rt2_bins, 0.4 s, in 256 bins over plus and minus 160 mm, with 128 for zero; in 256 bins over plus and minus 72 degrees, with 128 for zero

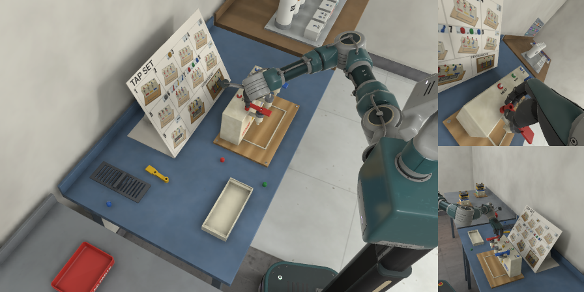R 403 -479 1005, -1 -4 -100, -3 -100 4, 8, tips 14 36 124, 23 57 125, 5 60 125, -10 43 56, -22 41 51. Base. Camera 469 510 2042, 1 -60 -80, -99 -11 7

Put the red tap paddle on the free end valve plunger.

0 128 129 126 128 128 128 255 128 128 128 128 128 128 128 128 128 128 128 128 128 128 128 128 128 128
